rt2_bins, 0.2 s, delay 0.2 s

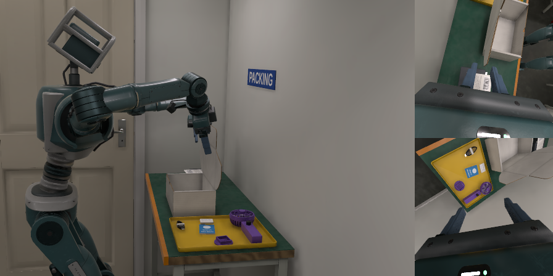R 411 -367 355, 36 39 -85, 22 85 48, 88. L 597 247 239, -9 -56 -82, -99 14 1, 30. Base. Camera -26 -1606 594, 33 93 -17, 94 -33 3

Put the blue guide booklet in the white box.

0 141 143 125 150 118 131 51 128 128 128 128 128 128 184 128 128 128
